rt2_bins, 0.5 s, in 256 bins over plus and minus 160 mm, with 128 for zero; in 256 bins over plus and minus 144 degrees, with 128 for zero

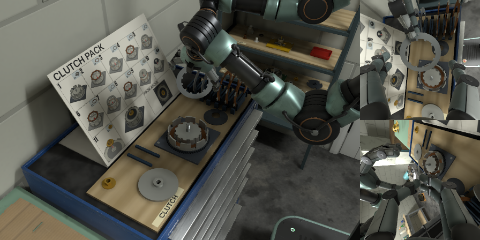R 599 58 193, -16 83 -53, 21 -50 -84, 0, tips 0 -7 144, 12 6 146, -12 6 146. L 579 129 205, 22 -49 -84, -95 8 -29, 120, tips 0 69 146, 12 -68 146, -12 -68 146. Base. Camera 302 886 757, 29 -69 -67, -92 -40 1

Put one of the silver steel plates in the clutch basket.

0 128 128 128 128 128 128 255 128 128 128 128 128 128 128 128 128 132 117 109 127 132 136 13 128 128 128 128 128 128 128 128 128 128 128 128
